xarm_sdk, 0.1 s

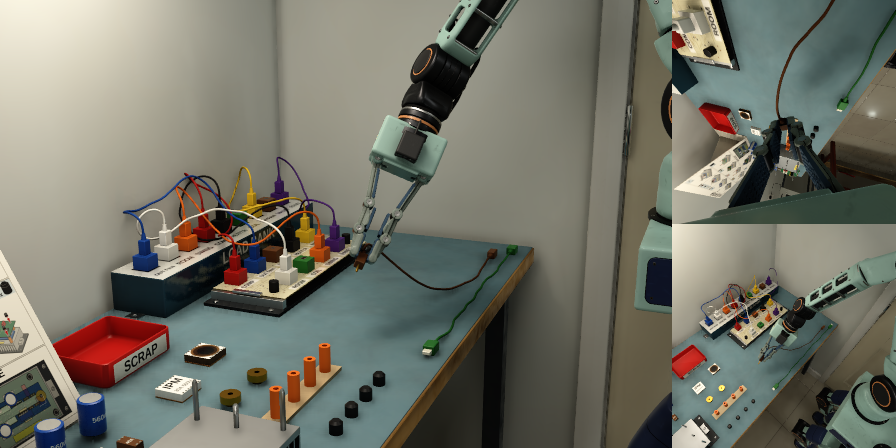R 465 113 131, 19 54 -82, -88 -27 -39, 13. Base. Camera 20 1166 479, 41 -87 -27, -91 -42 -1
arm.set_servo_cartesian([464.7, 113.5, 130.8, -154.6, 25.2, -61.5])
arm.set_gripper_position(79)
base.move(0.0, 0.0, 0.0)

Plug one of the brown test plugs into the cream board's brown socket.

arm.set_servo_cartesian([497.7, 85.2, 161.9, -149.9, 13.9, -53.4])
arm.set_gripper_position(0)
